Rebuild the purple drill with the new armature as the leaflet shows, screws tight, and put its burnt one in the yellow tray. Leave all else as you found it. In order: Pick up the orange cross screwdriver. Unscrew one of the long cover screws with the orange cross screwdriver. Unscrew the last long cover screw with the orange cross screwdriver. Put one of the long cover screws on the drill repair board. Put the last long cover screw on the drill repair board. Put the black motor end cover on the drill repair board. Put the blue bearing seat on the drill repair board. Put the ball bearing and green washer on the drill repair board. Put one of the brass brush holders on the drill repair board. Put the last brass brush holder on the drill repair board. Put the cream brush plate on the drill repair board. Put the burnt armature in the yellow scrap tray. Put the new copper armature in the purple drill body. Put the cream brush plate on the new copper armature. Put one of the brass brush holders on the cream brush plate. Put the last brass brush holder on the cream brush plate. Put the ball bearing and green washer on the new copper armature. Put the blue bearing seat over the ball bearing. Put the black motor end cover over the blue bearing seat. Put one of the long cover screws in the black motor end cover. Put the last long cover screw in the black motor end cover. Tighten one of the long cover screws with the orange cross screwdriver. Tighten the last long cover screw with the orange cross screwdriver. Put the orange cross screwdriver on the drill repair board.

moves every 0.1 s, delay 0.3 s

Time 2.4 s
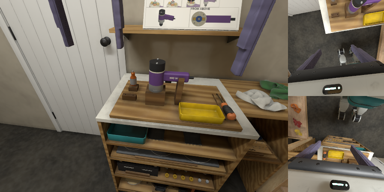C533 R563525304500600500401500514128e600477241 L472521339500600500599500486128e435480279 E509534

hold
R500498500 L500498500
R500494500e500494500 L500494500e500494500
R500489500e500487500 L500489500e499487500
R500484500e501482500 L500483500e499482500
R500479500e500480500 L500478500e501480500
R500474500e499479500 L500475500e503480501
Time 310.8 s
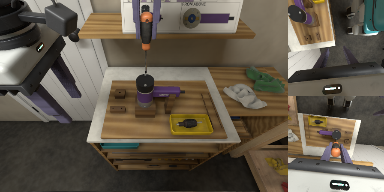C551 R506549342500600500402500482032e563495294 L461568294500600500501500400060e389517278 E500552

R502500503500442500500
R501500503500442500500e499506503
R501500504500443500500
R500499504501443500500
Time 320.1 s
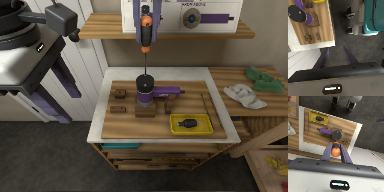C551 R505551341500600500401500510032e563494294 L461568294500600500501500400060e389517278 E500552

R497504504500558499500e491496497
R498503504500554500500e491496497
R499499503500534500500
R500495501500508500500
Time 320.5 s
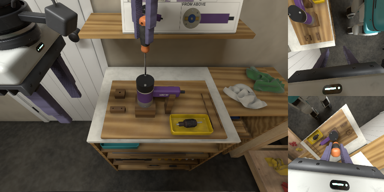C551 R504551343500600500445500584032e559492292 L461568294500600500501500400060e389517278 E500552

R501495498500477500500
R502497496500454500500
R503500496500445500500e508503503
R504500498500443500500e508502503
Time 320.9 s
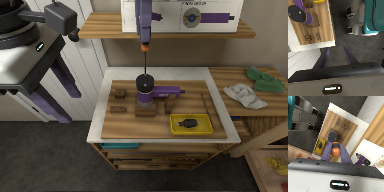C551 R504549343500600500457500590032e558491292 L461568294500600500501500400060e390517278 E500552

R504499498500443500500e507505504
R504500498500443500500e507506504
R505500500500443499500e506507504
R505500501500443499500e505507504
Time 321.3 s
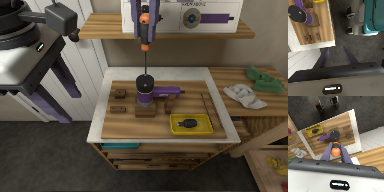C551 R505549342499600500403500526032e562493293 L461568294500600500501500400060e389517278 E500552

R504500502500443500500e504507504
R504500503500443500500e503507504
R503500504500443500500e501507504
R502500504500442500500e499507504
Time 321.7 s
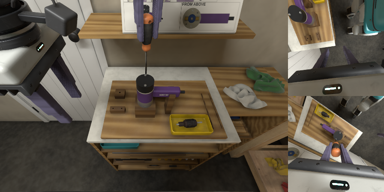C551 R507549342500600500419500441032e564496295 L461568294500600500501500400060e389517277 E500552

R501500504500442500500e498507504
R500500504500443500500e497506503
R499500504501443500500e496506504
R498500504501442500500e495506503
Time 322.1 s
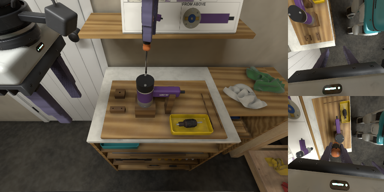C551 R508549344500600499495499400032e564500297 L461568294500600500501500400060e389517277 E500552

R497499504500442500500e494505502
R496500503500443500500e493504502
R496500503501443500500e494504502
R496500501500443500500e495504501
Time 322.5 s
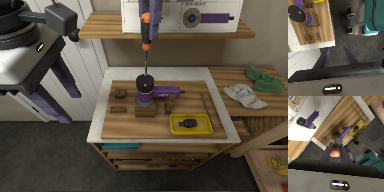C551 R507549345500600500574500433032e562503298 L461568294500600500501500400060e389517277 E500552

R495500500500443500500e495503501
R495500499500446501500e496502502
R497500500500467500500
R499499500500489500500
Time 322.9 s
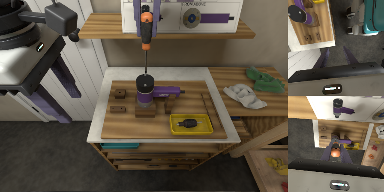C551 R505549346500600500599500515032e559504299 L461568294500600500501500400060e389517277 E500552

hold
hold
R501504500
R501508500500504500500
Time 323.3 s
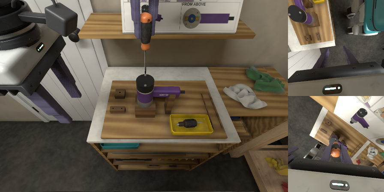C551 R505549346500600500590500543032e559505299 L461568294500600500501500400060e389517278 E500552

R502506501500523500500
R504504501500544500500
R505503501500553500500e506497499
R505503500500555499500e505495498
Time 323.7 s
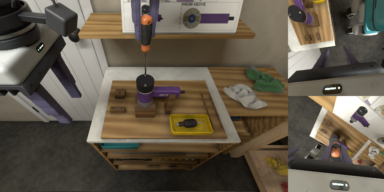C551 R505551346500600500596500529032e560505300 L461568294500600500501500400060e389517278 E500552

R504504499500555499500e505496499
R504504499500555499500e506496498
R504504498500555499500e506496498
R503504497500555499500e506496498
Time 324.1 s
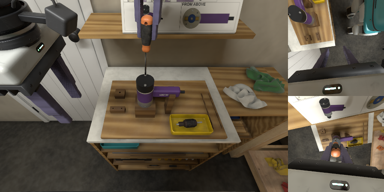C551 R507551346499600500586500449032e563504299 L461568294500600500501500400060e389517278 E500552

R502504497500556499500e505495497
R501504497500556499500e504495497
R500504497500555499500e503494497
R500504497500552499500e502494497
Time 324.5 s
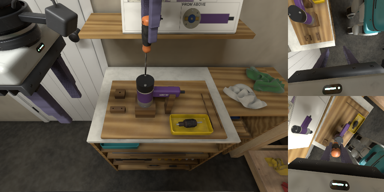C551 R508551344499600500519500402032e565501298 L461568294500600500501500400060e389517278 E500552

R500504499500533499500
R501504500500512499500
R500500501500498500500
hold
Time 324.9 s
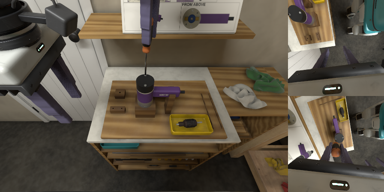C551 R508551342499600500454500411032e566499297 L461568294500600500501500400060e389517278 E500552

hold
hold
hold
R500502500500520500500
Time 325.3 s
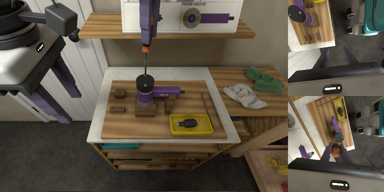C551 R508551342499600500455499411032e566499297 L461568294500600500501500400060e389517277 E500552

R500503499500536499500
R500503499501526499500
hold
R501503502500503499500
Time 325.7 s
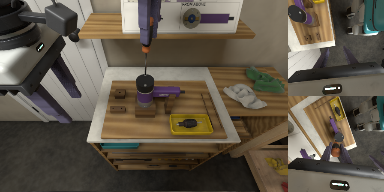C551 R508551342499600500434499425032e566499297 L461568294500600500501500400060e389517278 E500552

hold
hold
R501503501500513499500e499496498
R500503500500522499500
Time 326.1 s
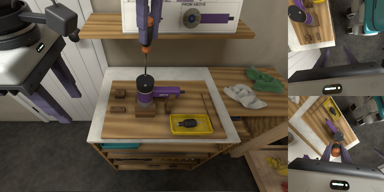C551 R507551342499600500429499430032e566498296 L461568294500600500501500400060e389517278 E500552

R500503500500517499500
R501503501500506499500
R502503502500495499500
R502502502500489499500
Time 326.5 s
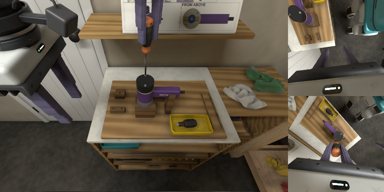C551 R507551342499600500417499444032e566497296 L461569294500600500501500400060e389517278 E500552

R502498501500491499500
R502492501501493499500
R503490500501478499500e498496498
R503492499500459499500e500499498
